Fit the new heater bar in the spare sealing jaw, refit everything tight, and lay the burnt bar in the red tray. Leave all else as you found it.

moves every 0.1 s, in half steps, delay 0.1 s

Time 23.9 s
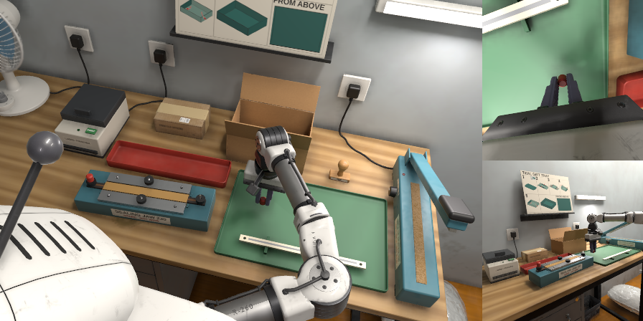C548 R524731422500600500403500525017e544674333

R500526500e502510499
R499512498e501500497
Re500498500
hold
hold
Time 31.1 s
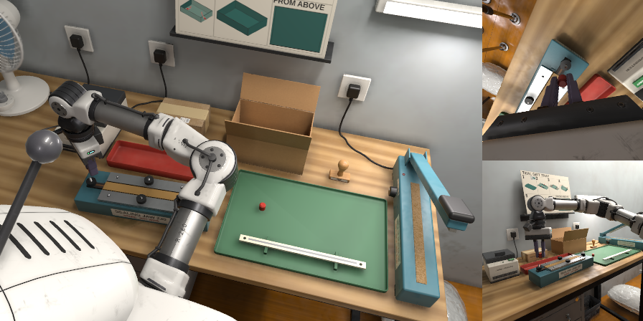C548 R412708427500600500441500581017e494657387

R613496479500510500500
R619500478497512499500e588502434
R620504480497512499500e583504429
R620506480499514498500e579506425
R619508478500514500500e575514422
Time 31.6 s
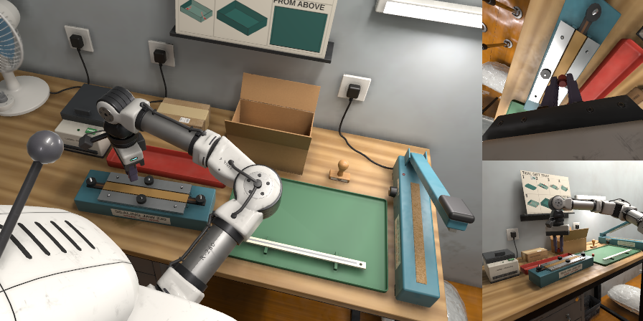C548 R440707422499600500449500586017e516659373

R619510478500514500500e568508417
R619514478499514498500e558500415
R620516480499514498500e553502413
R620520480500514500500e547512416
R617524479500514500500e543522420
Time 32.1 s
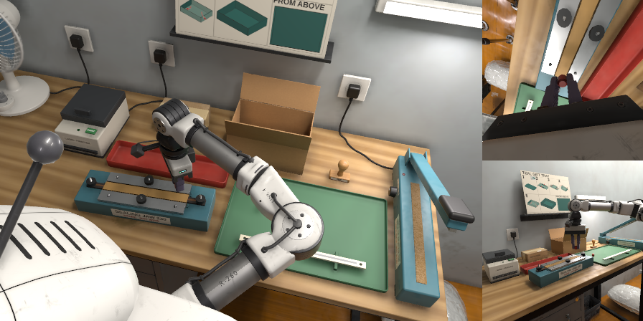C548 R470710417500600500460500592017e533661352

R615530480499512498500e537524426
R611538480499512498500e532530430
R607550482500510500500e528534435
R590564484500508500500e522538446
R568572488500506500500e516536461
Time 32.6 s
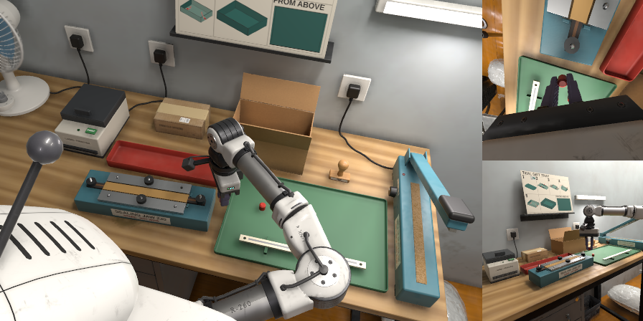C548 R499719413500600500470500595017e543668333

R537572493
R514564497
R502548499
R500532500
R498514501
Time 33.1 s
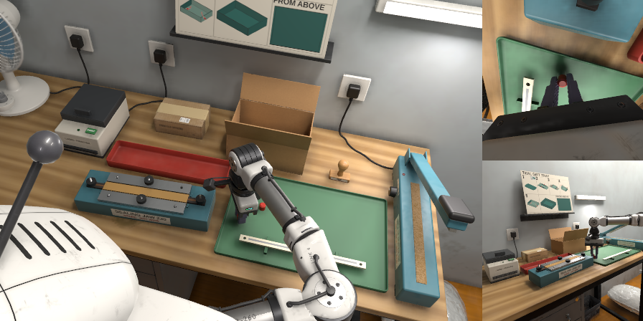C548 R509735411500600500472500596017e545677328

hold
hold
R500504500500500500510
hold
hold
hold
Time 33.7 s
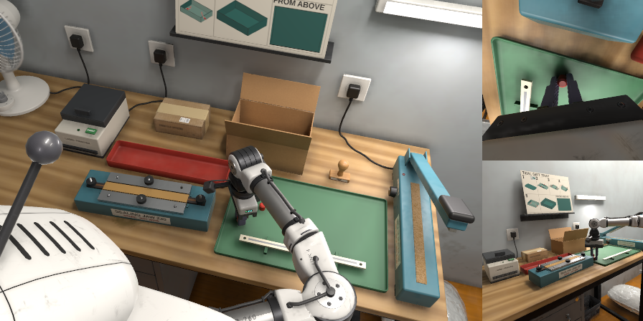C548 R509736411500600500473500596017e545678328

hold
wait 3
R500488500
R498472501
R496450502500502500500
R487432502500504500508e494464505
